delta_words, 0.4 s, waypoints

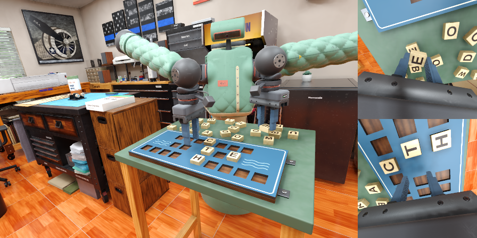R 18 244 549, 0 100 0, -61 0 -79, 41. L 277 234 581, 0 100 0, -45 0 89, 35. Base. Camera 297, -3 30 95, 100 10 0

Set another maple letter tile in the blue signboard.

R right 14 away 52 cw 1 L left 32 near 87 ccw 46 close 11 B500500500
